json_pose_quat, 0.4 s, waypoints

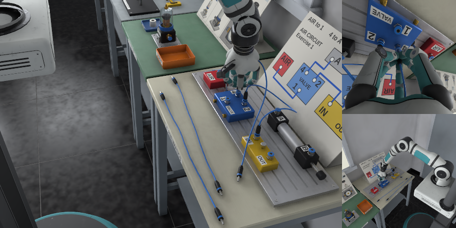R 699 99 94, 15 20 -97, 43 87 24, 7, tips 0 -11 142, 11 -5 143, 9 7 142, -6 9 142, -10 -3 142. Base. Camera 206 -770 771, 22 74 -64, 96 -29 0
{"arm": {"position": [0.699, 0.099, 0.094], "rotation": [0.048, 0.229, 0.965, 0.115], "gripper": 0.007, "thumb": [0.000, -0.011, 0.142], "index": [0.011, -0.005, 0.143], "middle": [0.009, 0.007, 0.142], "ring": [-0.006, 0.009, 0.142], "little": [-0.010, -0.003, 0.142]}, "base": [0.000, 0.000, 0.000]}

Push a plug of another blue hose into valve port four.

{"arm": {"position": [0.699, 0.099, 0.092], "gripper": 0.024, "thumb": [0.000, 0.013, 0.124], "index": [-0.022, 0.007, 0.111], "middle": [-0.014, -0.020, 0.110], "ring": [0.014, -0.019, 0.112], "little": [0.023, 0.008, 0.111]}}
